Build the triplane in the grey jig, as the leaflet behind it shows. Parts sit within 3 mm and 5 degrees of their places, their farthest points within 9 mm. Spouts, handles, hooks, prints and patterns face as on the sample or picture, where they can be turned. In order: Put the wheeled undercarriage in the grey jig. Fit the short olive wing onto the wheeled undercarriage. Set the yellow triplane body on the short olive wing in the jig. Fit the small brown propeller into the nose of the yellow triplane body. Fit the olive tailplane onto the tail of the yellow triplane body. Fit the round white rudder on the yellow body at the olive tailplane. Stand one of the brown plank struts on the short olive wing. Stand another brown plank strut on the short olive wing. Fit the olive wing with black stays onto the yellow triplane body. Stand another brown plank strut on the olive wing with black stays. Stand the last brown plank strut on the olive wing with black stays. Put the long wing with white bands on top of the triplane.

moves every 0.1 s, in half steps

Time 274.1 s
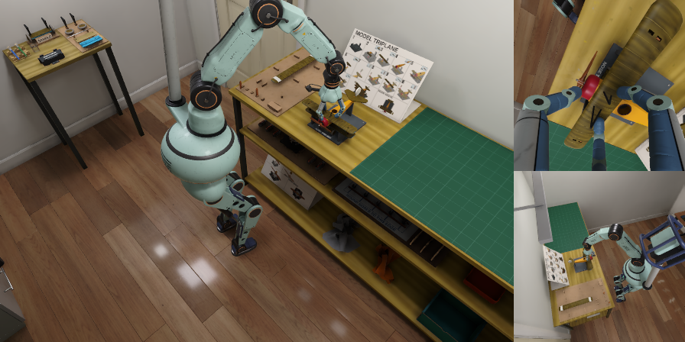C550 R564773558501600500574499568059t500462647i533519646m468518646e500652552

R501514503m499501500
Ri500501501
Rt500498500i502503501m498504501
R500504500
R500496500i503503501m498505501
R500490500i503503501m497504501
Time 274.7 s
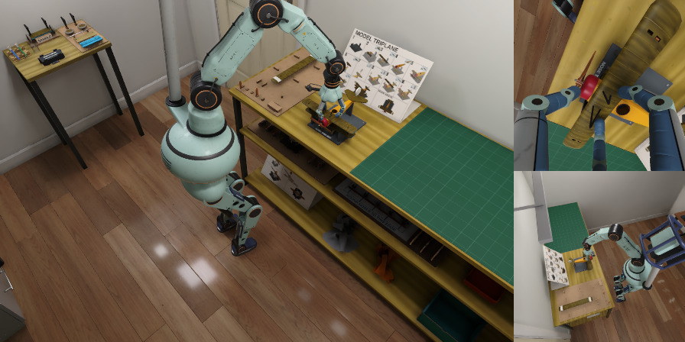C550 R564773559501600500574499568064t500460647i534520647m466521647e500652552

R500486500i502501501m499501501
R500490500i500499500m500499500
Ri499499500
hold
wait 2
R497484501t500513500i489494500m511494500
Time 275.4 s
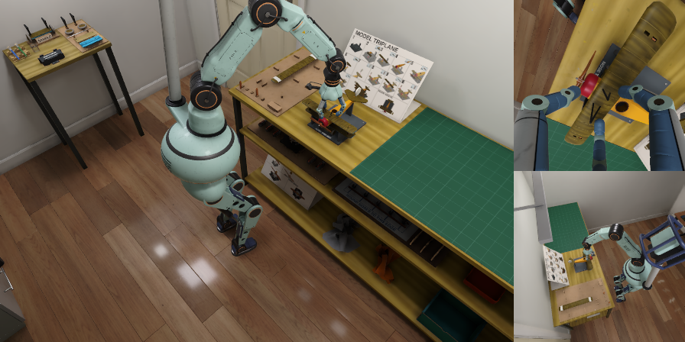C550 R564771559501600500574499568064t500460647i535520647m465520647e499651552

R495468504501496498500
R483458516501488494500t500513500i489494500m511493500
R466456530501482489500t500513500i489493500m511493500
R451464542502474488500t500508500i489494500m511493500
R443476549502468488500t500509496i489494495m511494495
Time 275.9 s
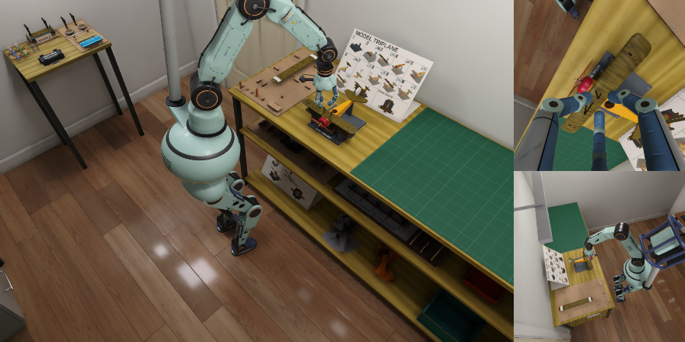C550 R558761565508600502564493577025t500481647i518511647m482511647e487643552

R439484552502464488500t500503499i496498499m504498499
R438490553502464488500t500509497i489494495m510494495
R436496557501464489500t500517492i480488488m520488488
R434498558502464492500t500497501i502501501m498501501
R434502558501462494500t500492504i508505505m492505505
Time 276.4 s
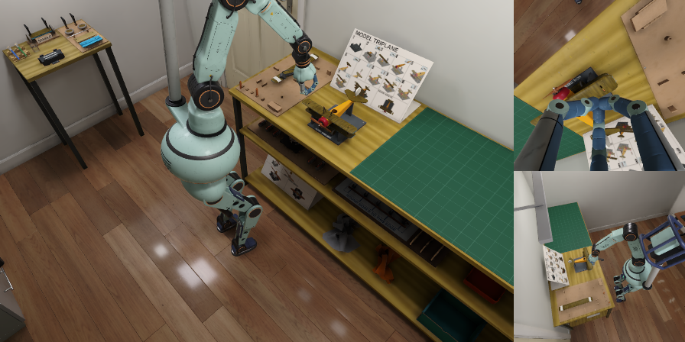C550 R541759580518598507534487593000t500491643i506503642m493503642e471636554

R434504556500462496500
R434506556499462497500
R434508558499462497500
R434512560498462499500
R433514559497460501500
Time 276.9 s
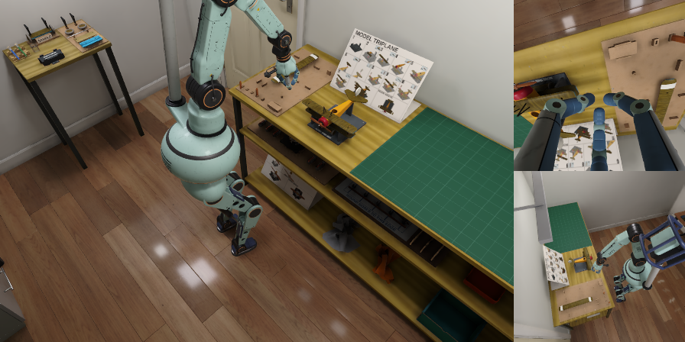C550 R522761596518598512498488599016t500484647i514508647m486508647e464634555

R436514557498462504500
R436516557497462505500
R436518557495462506500
R436520557493462505500
R436524557493464505500
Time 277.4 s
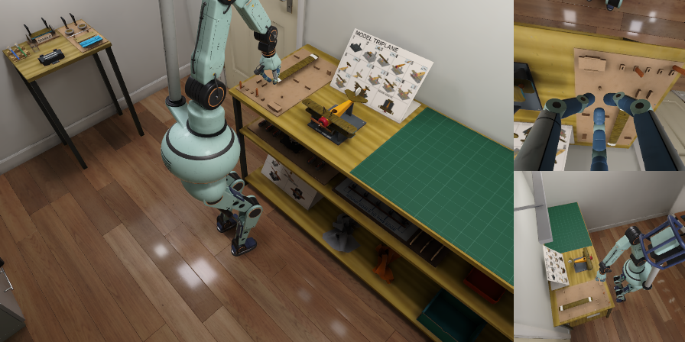C550 R504765611511599512463493593016t500484647i514508647m486508647e464636561

R439528556492464507500
R440534554488464510500
R444540550488468510500
R454548541489474508500
R465554532492480507500
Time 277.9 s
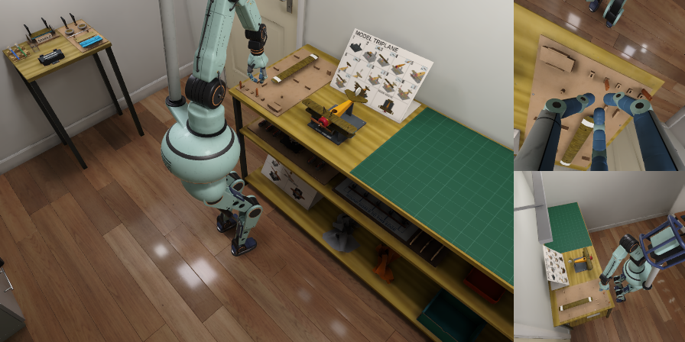C550 R489774624502600504439498579016t500484647i514508647m486508647e468642577

R482546518495488504500
R493534505
R498518499
hold
hold
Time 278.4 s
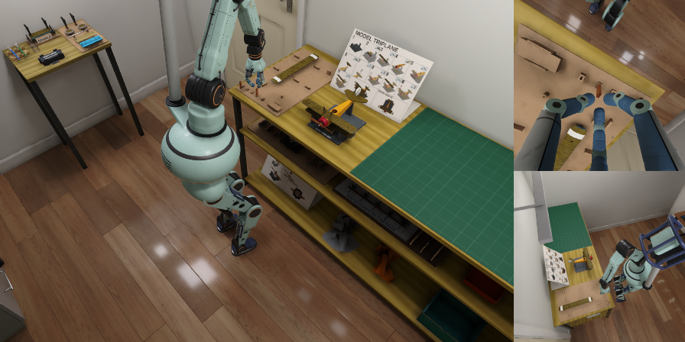C550 R486783627500600501433499574016t500484647i514508647m486508647e470647584

hold
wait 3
R499512502501500498500
R499522502
R499528502
R500528500
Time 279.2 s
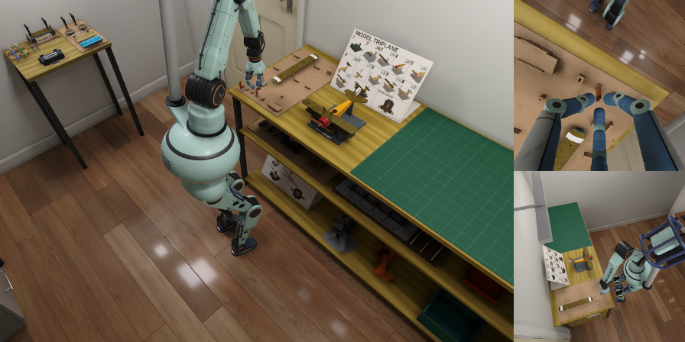C550 R486787627500600501433499574016t500484647i514508647m486508647e471649587

R500526500
R500518500
hold
R500502500
hold
Rt500505500i496497500m504498500
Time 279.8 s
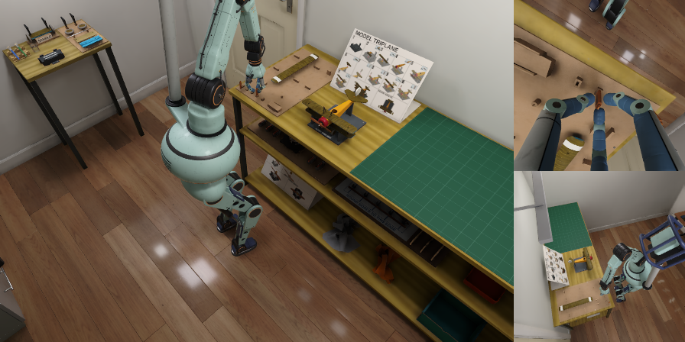C550 R486791627500600502433499574016t500484647i514508647m486508647e473651589

hold
Rt500505500i495497500m505498500
Rt500505500i495497500m505497500
Rt500501500i499500500m505497500
Rt500503498i496497497m504498497
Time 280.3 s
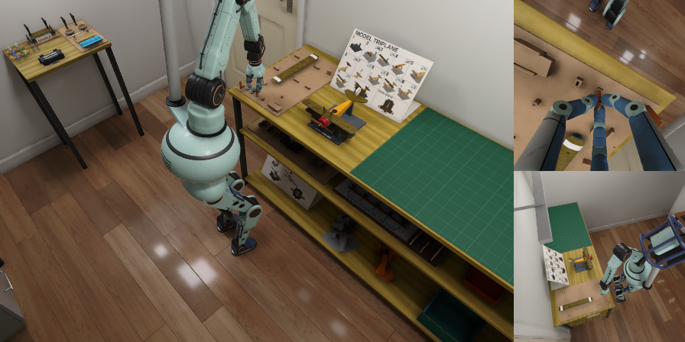C550 R486791627501600502433499574006t500489648i510506648m491506648e473651589

Rt500506496i491495494m507496495
Rt500505497i494497496m504497496
Rt500504498i495497497
hold
hold
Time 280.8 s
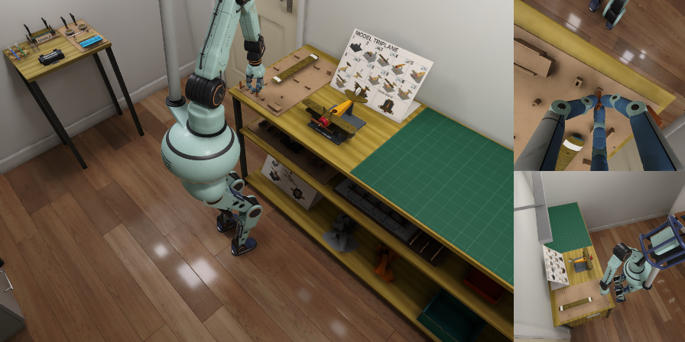C550 R486791627500600502433499574005t500489646i509505646m491505646e473651589

R500486500
R503472499
R508458493i495496497
R515450485
R529446470503500499500t500505498m505497498
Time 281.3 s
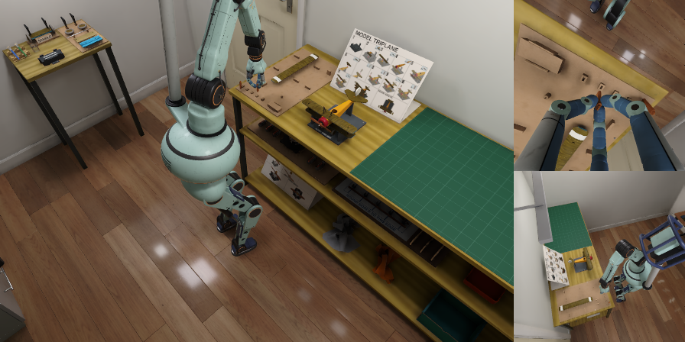C550 R487783626501600502433499574005t500489646i509505646m491505646e470646583

R545446458505500498500
R557450444506502497500
R564456439507502495500i494495497m506497497
R567462436507502495500t500506497m506496496
R568464434507502495500
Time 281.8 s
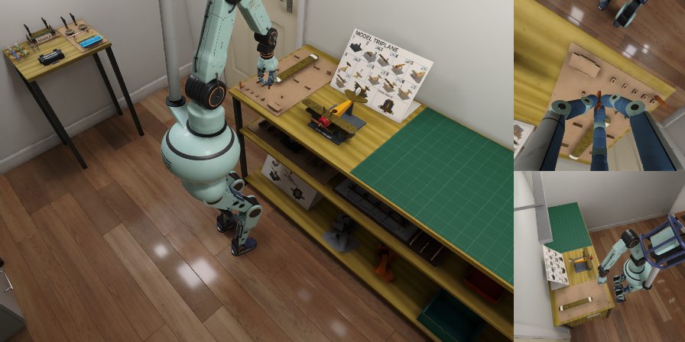C550 R503770611504600509434496575005t500489647i509505647m491505646e468638565

R568466432508502493500i494495496
R569468433507502490500
R569470433507502490500
R569472433507502490500
R570474431507502488500
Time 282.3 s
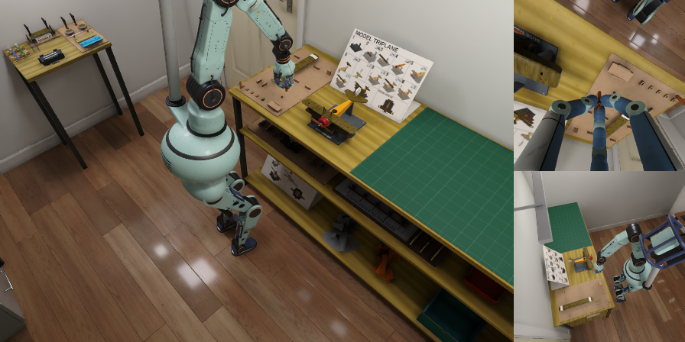C550 R522761593511598517435495576005t500489646i509505646m491505646e465634554

R571480433505502487500
R567488441504502488500
R563498449504502488500
R548514464502502492500
R536526478501502494500
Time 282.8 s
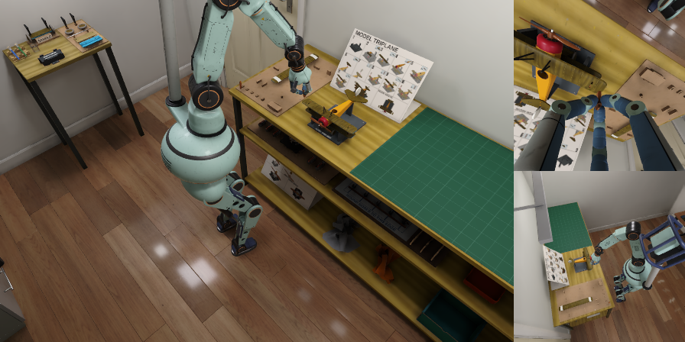C550 R539758579521596521436497577005t500489646i509505646m491505646e470635551

R522530493
R511526501499500497500
R503514504
hold
hold
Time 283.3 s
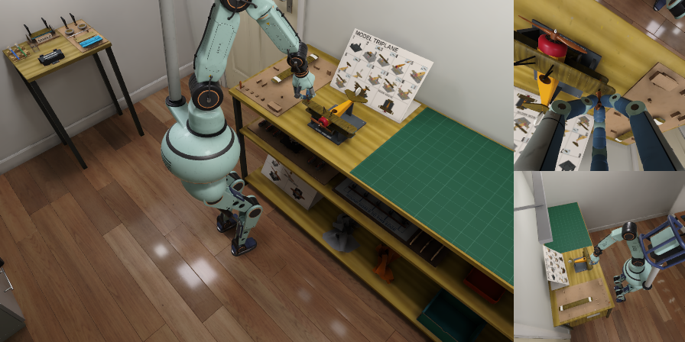C550 R543764577523595521436499577005t500489646i509505646m491505646e475637552

hold
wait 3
R500504500497500501500
R501506503494500499500
R503508504496500500500
R501508503
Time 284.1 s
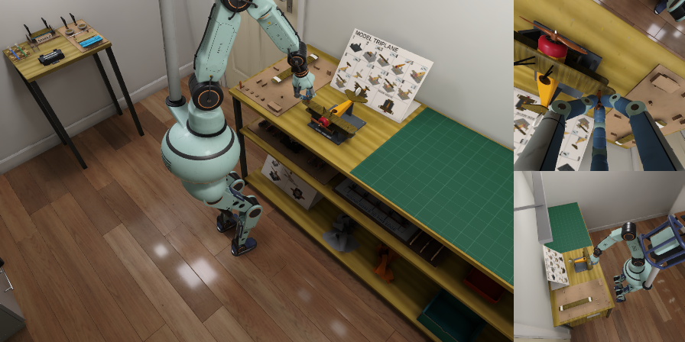C550 R543765578523596518436501577005t500489646i509505646m491505646e476638553

R501508503
R503508504i494494496m505496497
hold
R502502501
hold
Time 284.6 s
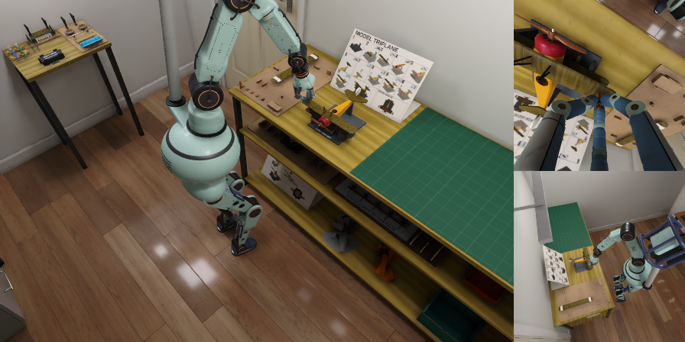C550 R544767578523596518436501577005t500489646i509505646m491505646e477639553

hold
hold
R504502502495500506500
R504502505489502512500
R508502506485502515500
